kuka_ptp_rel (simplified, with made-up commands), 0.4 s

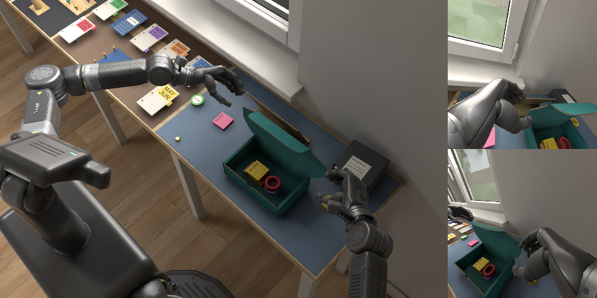R joints 61 63 -67 99 111 -30 10, 513 -186 1007, -3 71 -70, 96 23 19, 40, tips 15 19 125, 21 75 126, 5 75 125, -12 75 122, -28 76 109. L joints 66 61 -73 99 89 -25 54, 554 181 1019, 8 -81 -58, -100 -10 0, 40, tips 15 -19 124, 21 -74 125, 4 -74 126, -12 -75 122, -27 -77 109. Torso joints 328. Base. Camera 46 -438 2007, 31 44 -84, 72 -69 -9

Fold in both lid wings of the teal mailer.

R: PTP_REL {A1 8.19, A2 -2.77, A3 -9.02, A4 -1.72, A5 -14.81, A6 5.03, A7 34.01}
L: PTP_REL {A1 0.06, A2 0.05, A3 0.06, A4 0.11, A5 -0.10, A6 -0.09, A7 0.16}
L: GRIP(40.4)
